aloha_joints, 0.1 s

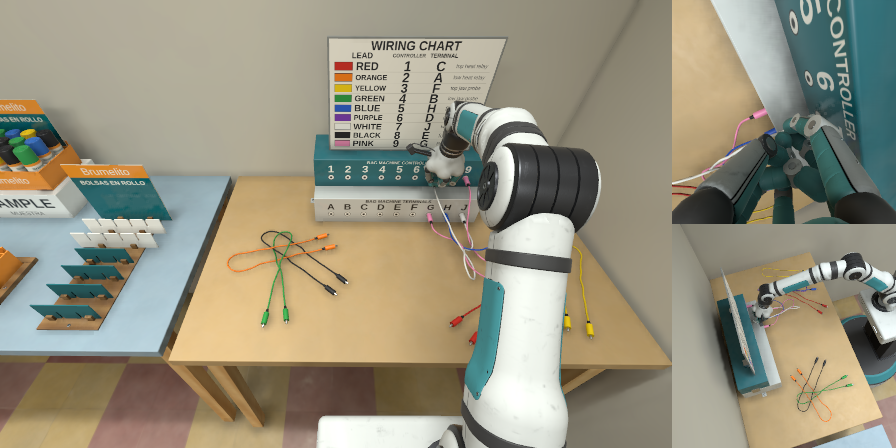R joints 9 38 73 2 55 65, 755 -108 985, 25 -2 -97, 24 -97 8, 14, tips 0 24 106, 13 -6 146, 7 11 147, 4 -7 127, 23 9 81. Torso joints 608. Base. Head 0 45. Camera 23 186 1557, 71 0 -71, 0 -100 0
[0.164, 0.656, 1.267, 0.028, 0.963, 1.137, 0.09, 0.000, 0.024, 0.106, 0.013, -0.006, 0.146, 0.007, 0.011, 0.147, 0.004, -0.007, 0.127, 0.023, 0.009, 0.081, 0.608, 0.000, 0.000, 0.000, 0.001, 0.785]

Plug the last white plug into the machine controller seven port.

[0.164, 0.654, 1.271, 0.031, 0.945, 1.135, 0.16, 0.000, 0.028, 0.099, 0.020, 0.003, 0.148, 0.016, 0.007, 0.147, 0.010, -0.014, 0.116, 0.020, 0.007, 0.093, 0.608, 0.000, 0.000, 0.000, 0.001, 0.785]
